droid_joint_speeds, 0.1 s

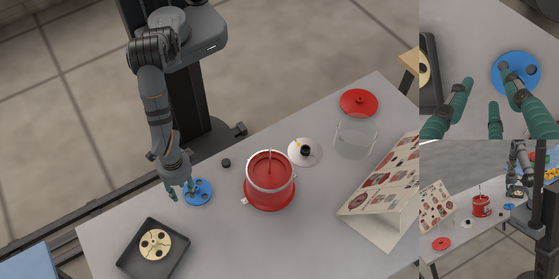R joints 30 -7 44 112 -8 27 -101, 525 -219 94, 1 -1 -100, -95 30 -2, 48. Torso joints 809. Base. Camera 1151 -306 1305, -52 18 -83, 47 87 -11

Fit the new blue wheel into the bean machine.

[-0.17, -0.11, -0.14, 0.62, 0.24, -0.50, 0.31, 0.63, 0.000, 0.000, 0.000, 0.00]
